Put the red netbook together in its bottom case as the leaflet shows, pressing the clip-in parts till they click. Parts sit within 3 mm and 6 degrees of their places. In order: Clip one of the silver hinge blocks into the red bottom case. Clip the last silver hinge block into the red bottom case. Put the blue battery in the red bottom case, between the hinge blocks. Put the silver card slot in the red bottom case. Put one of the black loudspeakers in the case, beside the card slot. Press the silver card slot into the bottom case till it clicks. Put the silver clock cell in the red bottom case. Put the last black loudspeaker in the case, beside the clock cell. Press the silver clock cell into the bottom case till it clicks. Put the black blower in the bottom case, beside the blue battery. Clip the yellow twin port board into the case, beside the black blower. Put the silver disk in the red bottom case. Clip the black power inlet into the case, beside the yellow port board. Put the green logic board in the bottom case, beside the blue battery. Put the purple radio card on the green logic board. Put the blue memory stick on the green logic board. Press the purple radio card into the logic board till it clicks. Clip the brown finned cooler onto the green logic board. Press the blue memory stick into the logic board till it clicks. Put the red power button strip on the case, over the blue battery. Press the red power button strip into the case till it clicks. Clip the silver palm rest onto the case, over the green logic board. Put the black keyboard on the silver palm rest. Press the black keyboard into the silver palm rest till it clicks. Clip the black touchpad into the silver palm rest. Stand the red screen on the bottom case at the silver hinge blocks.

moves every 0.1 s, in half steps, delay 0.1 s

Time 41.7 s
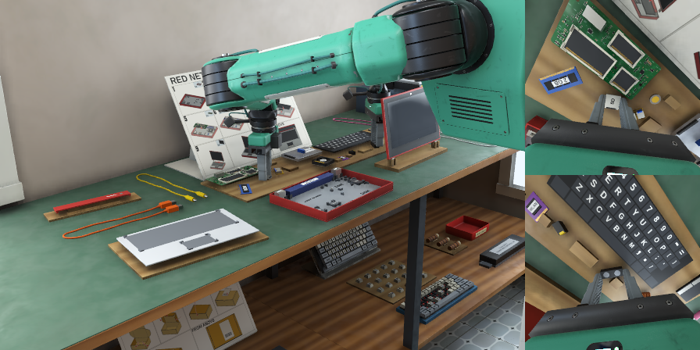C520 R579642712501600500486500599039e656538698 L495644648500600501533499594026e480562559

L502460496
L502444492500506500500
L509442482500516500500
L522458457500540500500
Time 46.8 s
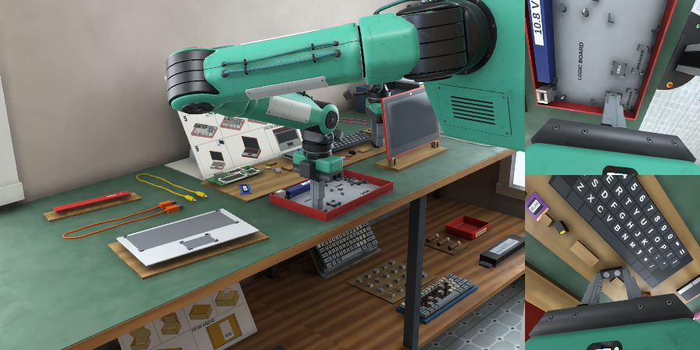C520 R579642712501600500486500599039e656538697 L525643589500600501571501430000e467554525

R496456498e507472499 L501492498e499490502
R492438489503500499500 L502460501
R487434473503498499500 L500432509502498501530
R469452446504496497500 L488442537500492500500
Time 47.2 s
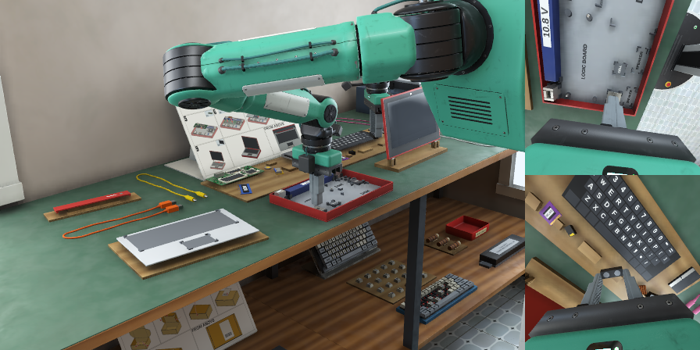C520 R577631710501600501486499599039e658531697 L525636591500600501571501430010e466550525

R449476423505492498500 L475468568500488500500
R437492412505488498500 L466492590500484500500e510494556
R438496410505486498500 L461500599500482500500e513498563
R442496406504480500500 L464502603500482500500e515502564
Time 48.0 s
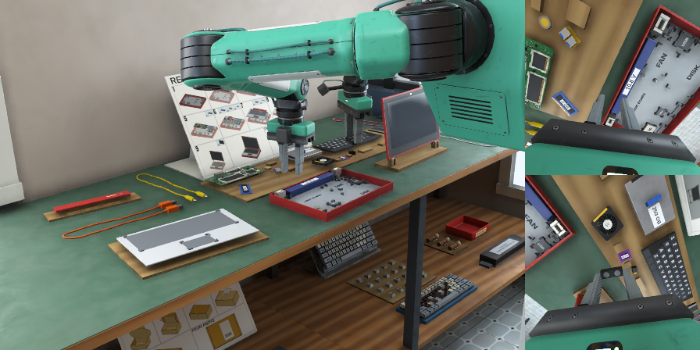C520 R553628672499599510456491589039e630527693 L510633630501600500586499450030e473549550

R460502397503444508500 L462504602502482501500
R467502393503438508500e439502478 L463504600502482501500e543516575
R470502391501434507500e438500476 L465504599502482501500e548512578
R473502390501430507500e441504475 L467502591502484501500e551514573
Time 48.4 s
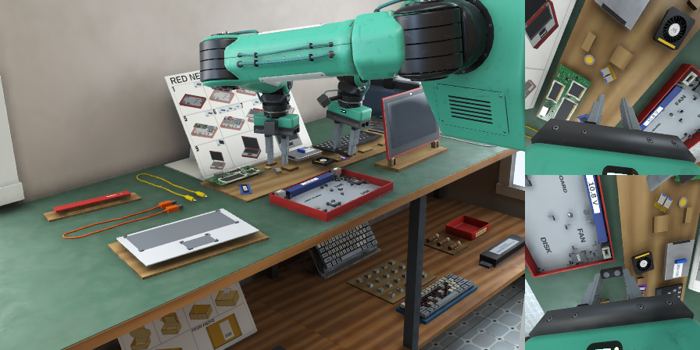C520 R546629652490599510426486566039e620528690 L503634650501600500592499460030e479552561

R476500389501428507500e442506473 L472502578502486501500e550516566
R477498390502428505500e439504469 L477500558501490503500
R478498388502430505500e434504462 L485500537501494503500
R476500389502432505500 L494500517502496501500
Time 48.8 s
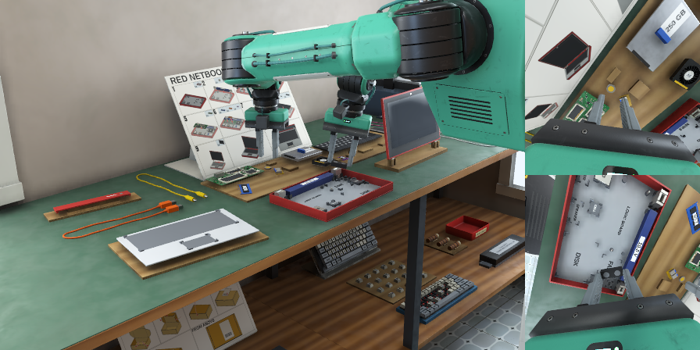C520 R540629625482598503402482512039e603527682 L497635666501600500595499469030e490554576

R476502389502432505500
R474506388501432507500
R474510393499432506500
R476516405497434505500e446520452
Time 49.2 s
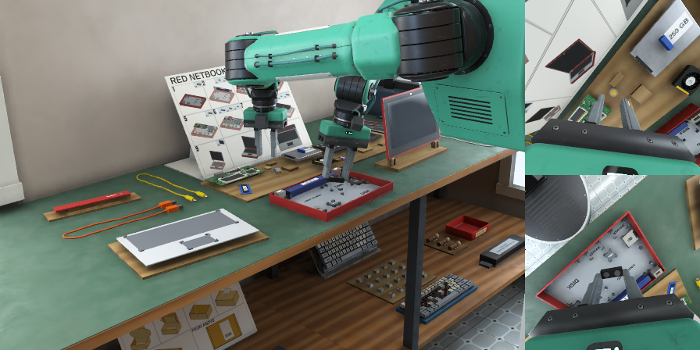C520 R534631602479598494410479462039e589530671 L497635667501600500595499470030e490554577

R480520416496440504500e455520460
R486518439496454503500e467522468
R491514460497468501500e480514481
R498506481497484501500
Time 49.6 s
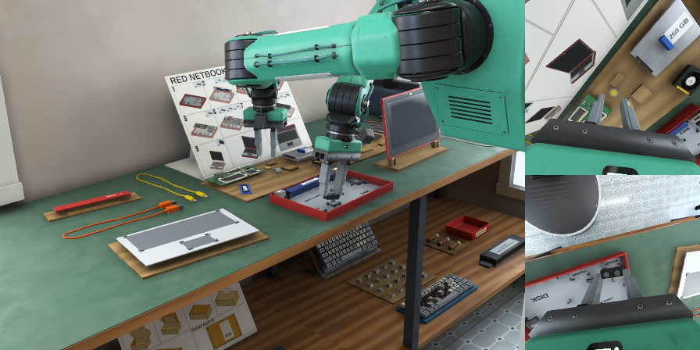C520 R530635588482597485428476435039e582533664 L496635667501600500595499470030e490554577

R501500494
hold
R503498499500500500500
hold
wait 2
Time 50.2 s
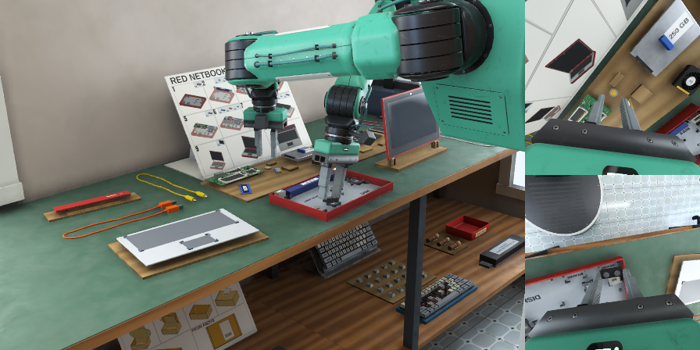C520 R530635587483597483431476432039e581534663 L497635667501600500595499470030e490554577

R504500502
R505500503 L502498501
hold
L504498500
hold
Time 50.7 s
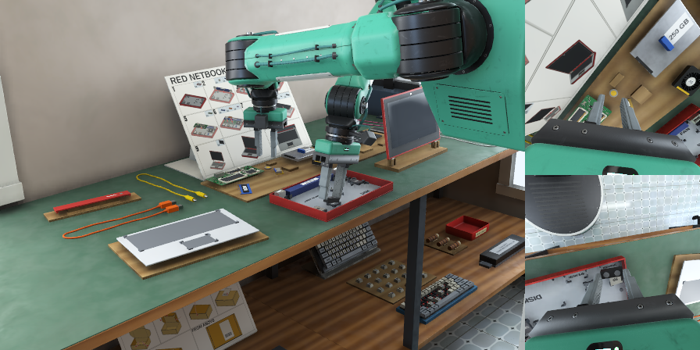C520 R530635587483597483431476432039e581534664 L497635667501600500595499470030e490554577

hold
R500510500 L504504497
R498518499501498503500 L505510498501500503500
R501520498 L505520498
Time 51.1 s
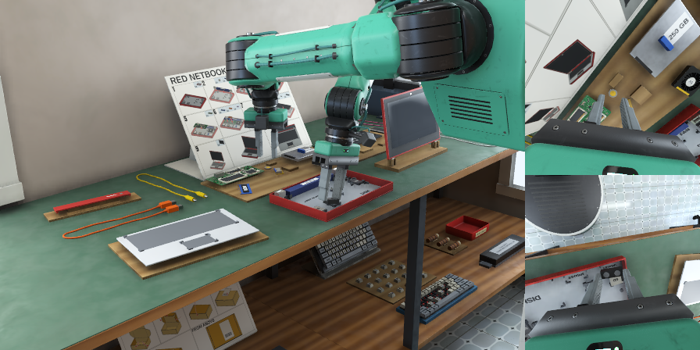C520 R530638587482597483431475431039e581536663 L497637667500600501595500470030e490555577

R501516498 L505524498
R501514498 L503524499
R503512499 L501518498
R503512499 L501514498
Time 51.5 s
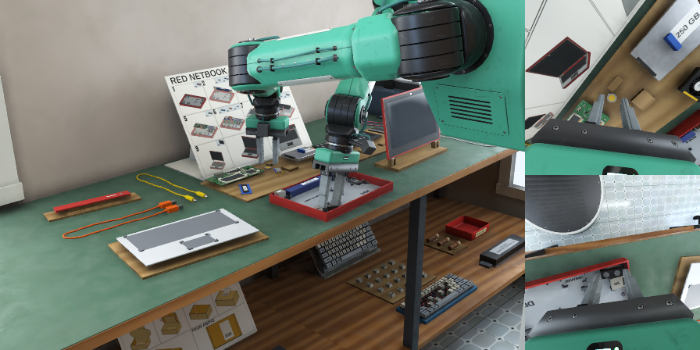C520 R530641587482597483432475431039e581538663 L497642667500600501595500470030e492558577

R503512499 L501512498
R502506501 L503510499
R504500502 L503508499
hold
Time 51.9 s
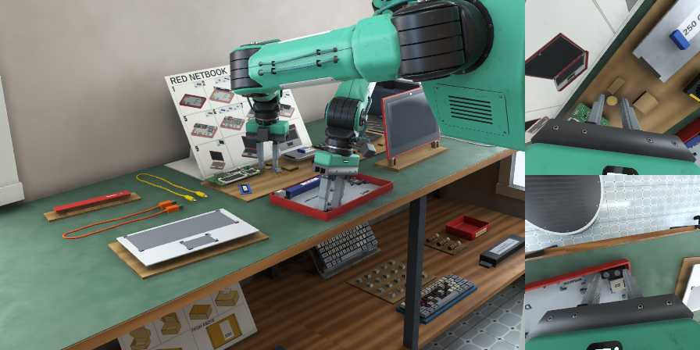C520 R530642587482597483432475431039e581539663 L497645667500600501595500470030e492560578

hold
L501498498500500500483
hold
hold
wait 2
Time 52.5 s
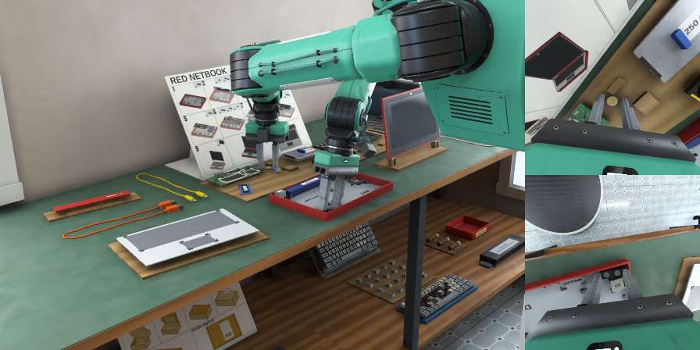C520 R530642587481597483432475431039e581539663 L497645667500600501595500470019e492560578

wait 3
R503498499500500500500
hold
hold
L503498499
R503498499500500500510
R504498502500500500503
R504490502
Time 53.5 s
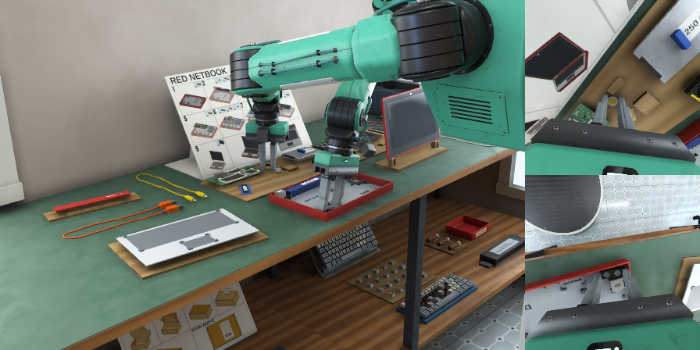C520 R530642587482597483432475432049e581539663 L497645667500600501595500470018e492560578

R502472501
R503456504500504500500
R508446515501514498500
R516448535503530499500
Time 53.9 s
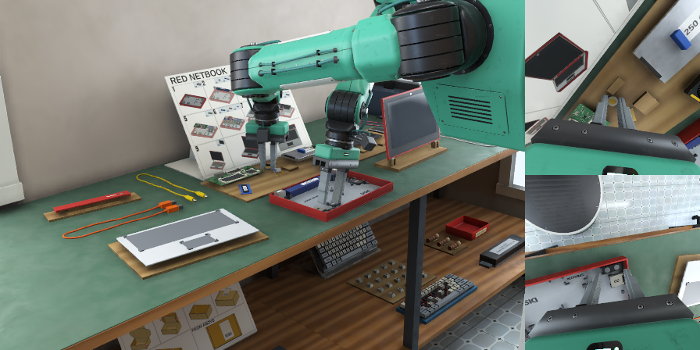C520 R530636588481597483430475433042e583533665 L497645667500600501595500470018e492560578

R527470565504554497500
R534492591504572496503e551486546
R537502604504578496500e553494545
R533504607505578494500e557498547
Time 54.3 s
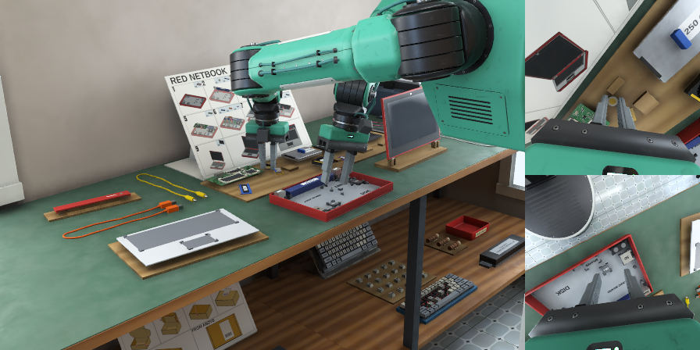C520 R536630604478597495408478468045e593529674 L497645667500600501595500470018e492560578

R533506607505578494500e553502541
R532508606504578493500e556506540 L501492498
R532504606504578493500e553506533 L503474499
R532504606502578492500e553504532 L504456497
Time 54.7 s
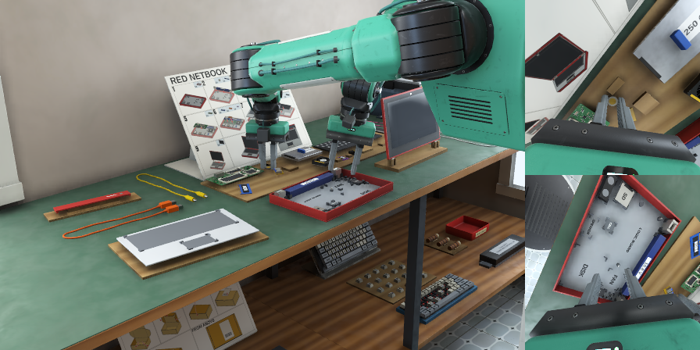C520 R543632627484598509405482524045e605530683 L497644667500600501595500470018e492559577

R532502606502578492500 L506440492
R534502605500580491500 L513444475
R536500601499578493500 L529466447
R537500599498576495500 L541488424
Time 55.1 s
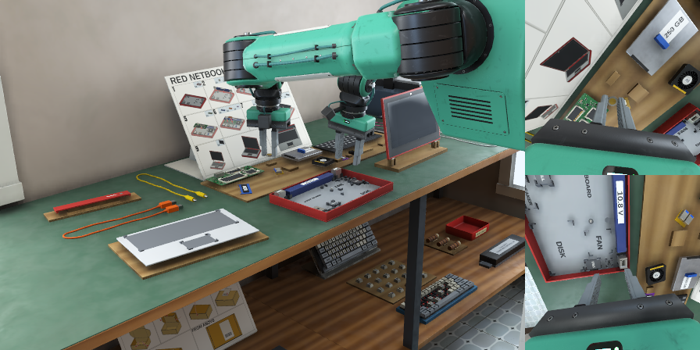C520 R550632651497599515434487574045e618531689 L499633664499600501595501470018e486553572

R539498596496574496500e561502522 L549502413498498499500e462492447
R544496594495570497500 L551506409e467496450
R549494594496566500500 L552508410498498499500e470498449
R551494593497558501500 L552510410e473502451
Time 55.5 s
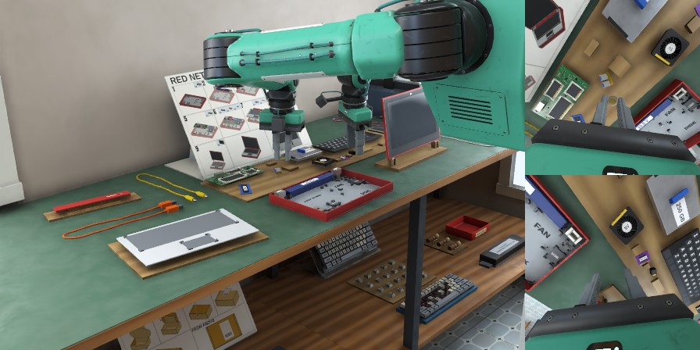C520 R557632669506599511476491597045e629531693 L508633648499600501596501471018e479551562

R552494592496552503500 L551510407498498499500e475502452
R554496588496544503500 L551508407e480504456
R557498587498538504500 L551508409500498500500e481504457
R557498587498532504500 L551508409
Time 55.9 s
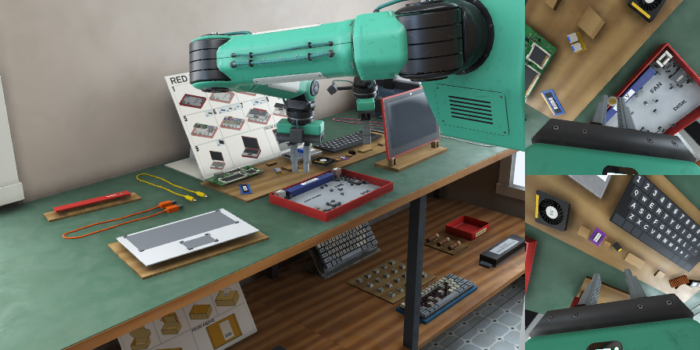C520 R570631692507600504519494598045e649531697 L521635626499600501596501472018e473551549

R557500587498526504500 L551510409498498499500
R558502585500520504500 L548508414
R559504586500516504500 L543506423
R560506584500512504500 L534506437e496506482
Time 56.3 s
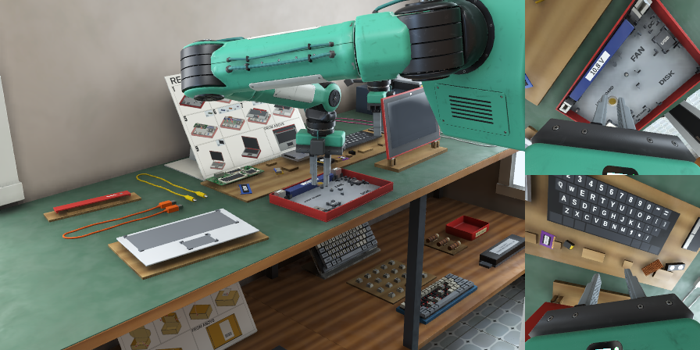C520 R583632711504600502537497593045e663534697 L531637608499600501596501473018e471554542

R560506584500510504500 L525504455500498500500
R559506583501508503500e529508497 L516502472
R552506574499506502500e517506497 L507500486
R542504559
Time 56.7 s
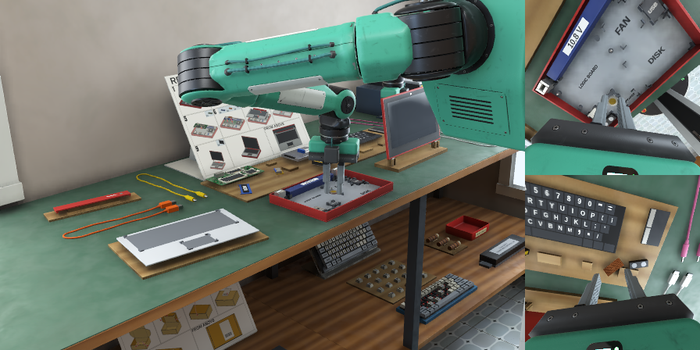C520 R596634729502600501544499590045e671536696 L536637600499600501597501474018e470555540

R530502542502502501500
R519500525
R509498509
R501496498500500500500
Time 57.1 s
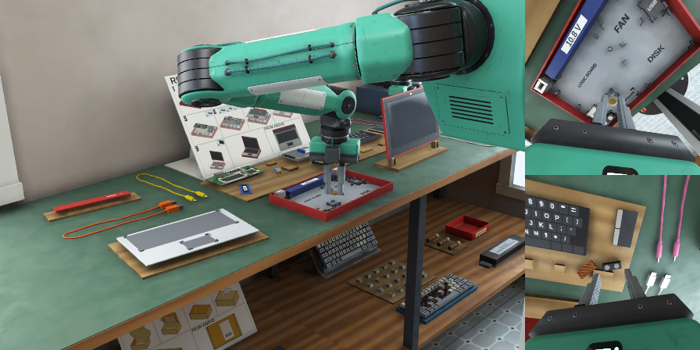C520 R601635738501600500545499589045e673537696 L536637600499600501597501474018e470555540

R499496497
hold
hold
hold
R498496495 L497500496
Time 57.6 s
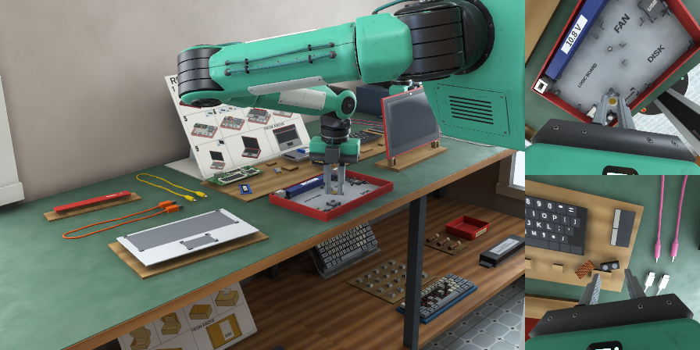C520 R601635738501600500545499589045e673537696 L536637600499600501597501474018e470555540

R496496494
hold
hold
hold
R500508496 L500514496
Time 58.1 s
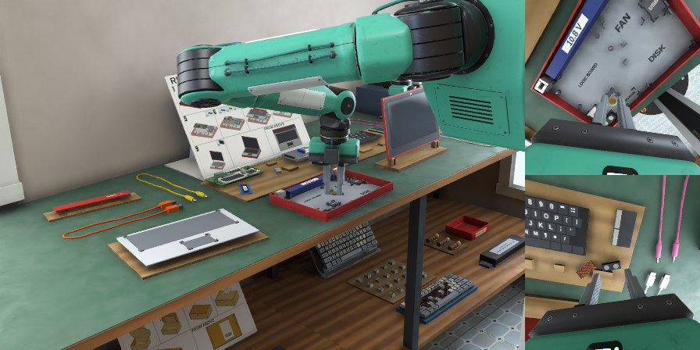C520 R601634737501600500545499589045e673537696 L536638599499600501597501474018e470555539

R500520496 L500528496499500497500
R500524496 L499526497
R499522497 L499518497
R502518496
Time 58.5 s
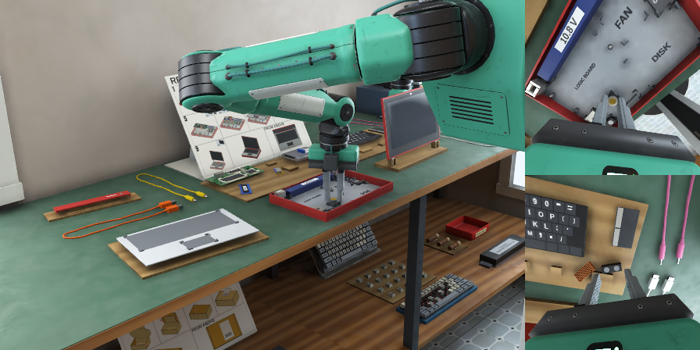C520 R601638737501600500545499589045e672539696 L536642599501600501597499474018e470557539

R502512496 L501502498
R499504497
hold
hold
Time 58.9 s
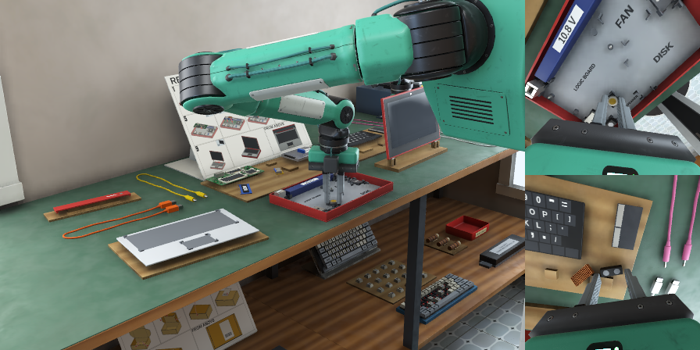C520 R601642737501600500545499589045e671540696 L536643599500600501597500474018e470558539

R501498498502500501488 L499502497500500500510
L499502497500500500504
L499500497
R499496497
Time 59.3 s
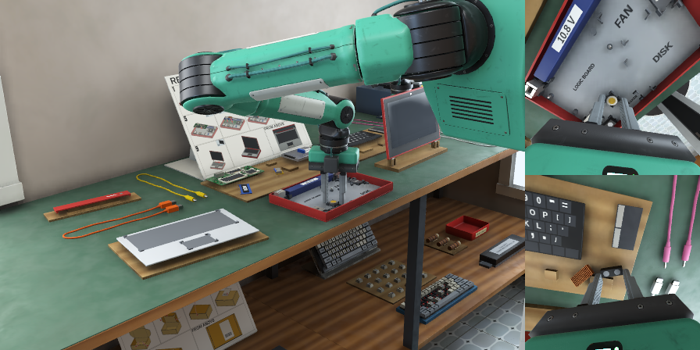C520 R601642737500600501545499589039e671540696 L536643599500600501597500474022e470558539

hold
L499494497
L499490497
L501490498
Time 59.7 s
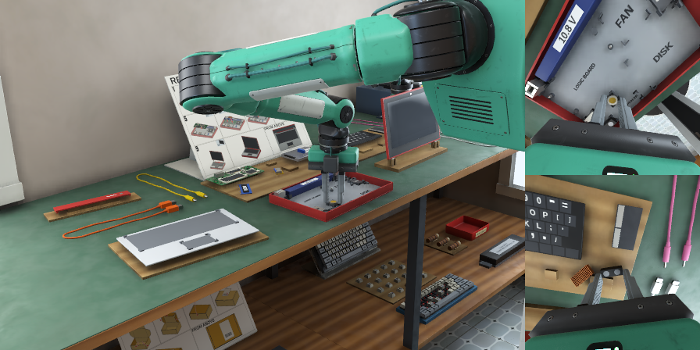C520 R601642737501600501545499589039e671540696 L536642599501600501597500474022e470557539

hold
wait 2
L500500500
L502500501500500500478
hold
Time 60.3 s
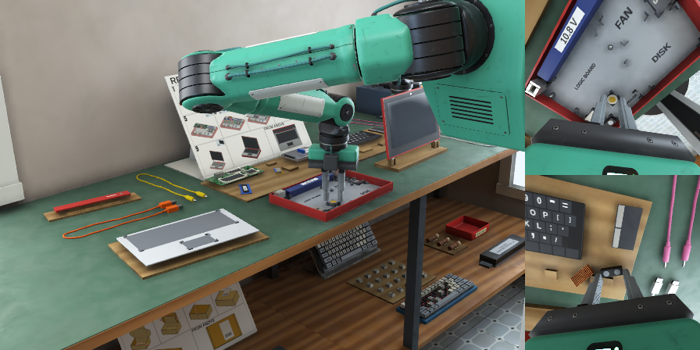C520 R601641737501600501545499589039e671540696 L536642600500600501597500474022e470557539

hold
L499498497
L499500497
L499510497
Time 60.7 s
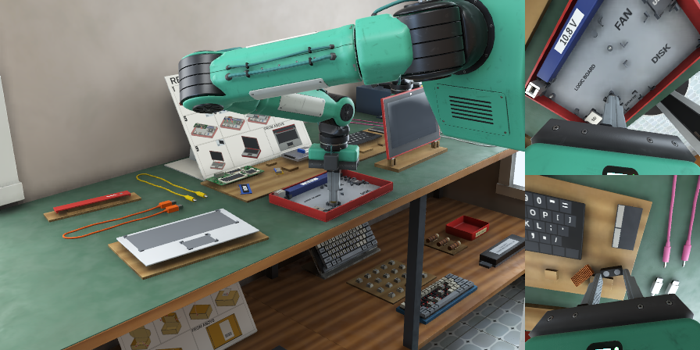C520 R601641737501600501545499589039e671540696 L536642600501600501597500474000e470557539

L499522497
L501528498
L499536497
L499538497
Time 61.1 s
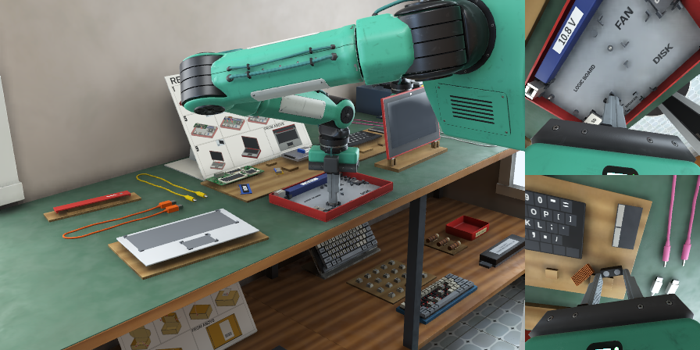C520 R601641737500600501545499589039e671540696 L536643600500600501597500474000e471558539

hold
R498500499498500499500
hold
hold
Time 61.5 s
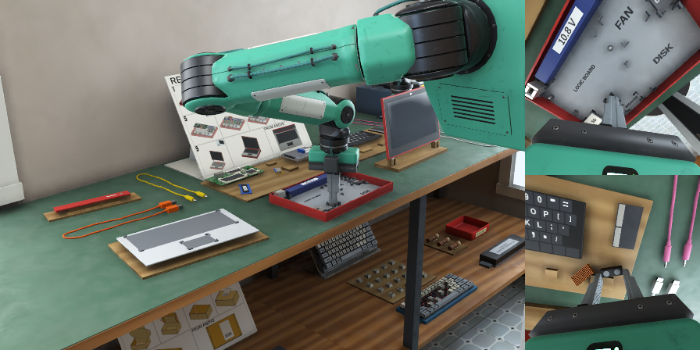C520 R601641737501600500545499589039e670540696 L536643600500600501597500474000e471558539

R498478499 L499520497
R498456499 L499500497e499494502
R491438491500498500500 L501470498e496478500
R481432479500492500500 L497442501502502501500e493466496
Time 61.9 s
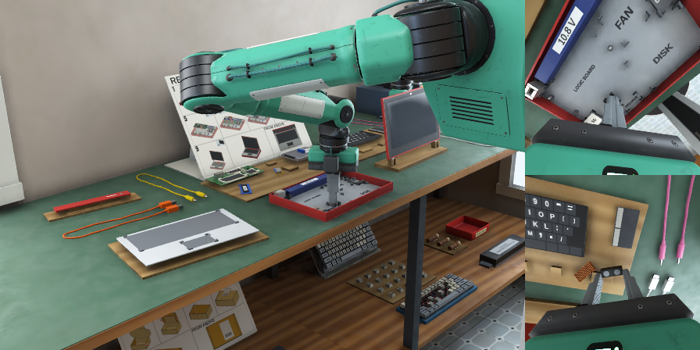C520 R600635737501600500544500590039e673537696 L536641600501600500597499474000e470557540

R460448455499484497500 L483440516502508501500e492458498
R440470433497476496500 L465460534500516500500
R427488423496470494500 L447482552501522498500
R424492419496468494500e436490506 L434498563501526498500
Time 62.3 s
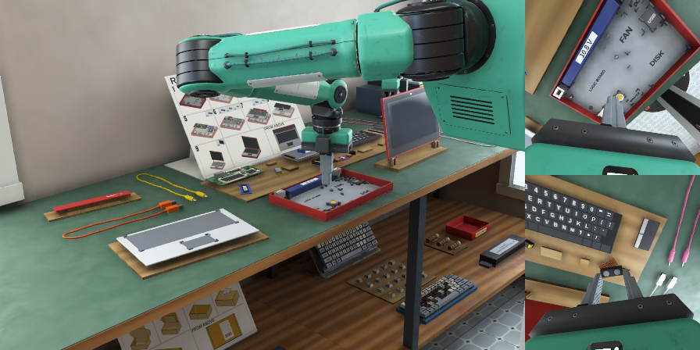C520 R589627724503600499529500596039e667533697 L529632607500600501593500464000e469549540

R428492416496466494500e433492504 L431504566500528500500
R433490415496464496500e432490501 L434504563501528503500
R440490411497462496500 L443502554502526501500
R442490410498462495500 L451500547502520501500
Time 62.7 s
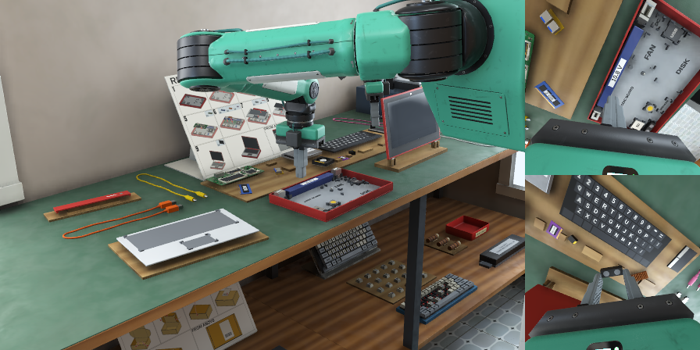C520 R575626709507600498506501600039e657531697 L516633619500600500585500448000e470548543

R447490406499460493500 L465500534502514501500
R450492403499456493500 L478502522500510500500e505494516
R456492401498454495500 L488500510500506500500e504494511
R461492400497452496500 Le502498505
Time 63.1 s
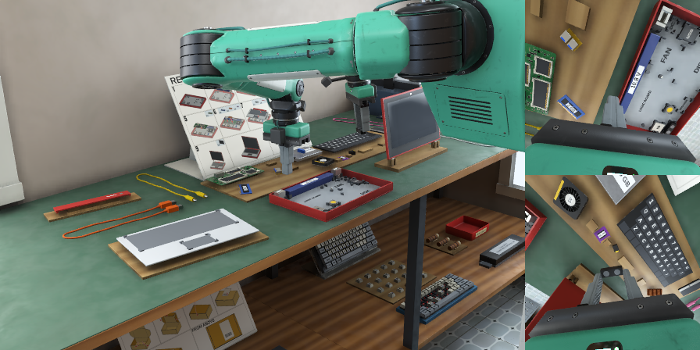C520 R563624686513599501470503596039e639529696 L509634626501600500579500439000e471547546

R467492398499450497500
R470492395499446497500
R475494395498444499500e439494483
R477498394497442501500e438494480
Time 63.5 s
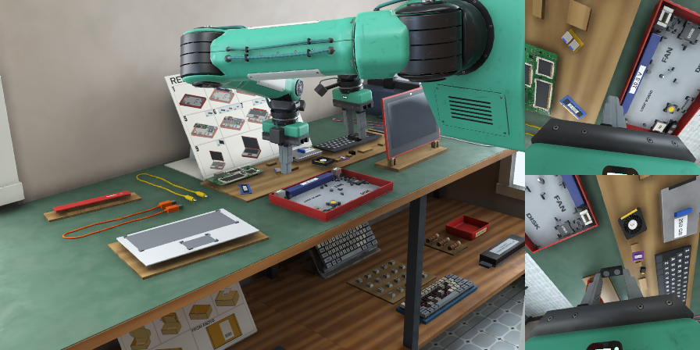C520 R556623664513599506435504576039e626528692 L509634626500600500579500439000e471547546

R477500394496438503500
R477502394494434504500
R478506393493432505500
R476510393493430505500
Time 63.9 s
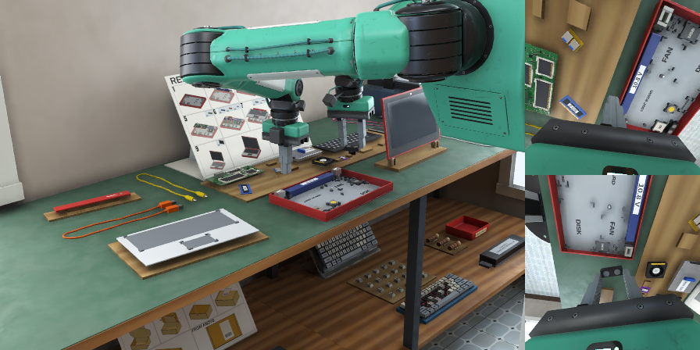C520 R551623641508599508407504537039e613529687 L509634626500600500579500439000e471547546

R477516394491426504500
R477520394490424502500e435524465
R478524397492420503500e433524459
R479528400492418503500e433526455
